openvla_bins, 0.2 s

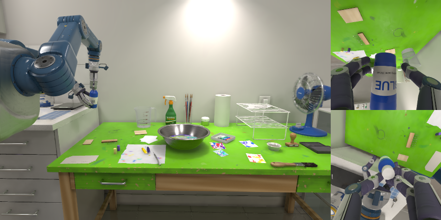R -437 -146 1194, -13 95 27, 38 30 -88, 10, tips 0 -12 144, 12 23 147, -12 6 144. L -453 -45 1228, 68 70 21, 3 -32 95, 69, tips 0 43 146, 12 -42 146, -12 -42 146. Camera 419, 0 -98 -20

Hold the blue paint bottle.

128 128 128 128 128 128 0 128 128 128 128 128 128 128 128 128 128 128 128 128 128 128 112 128 119 128 128 138 128 128 138 128
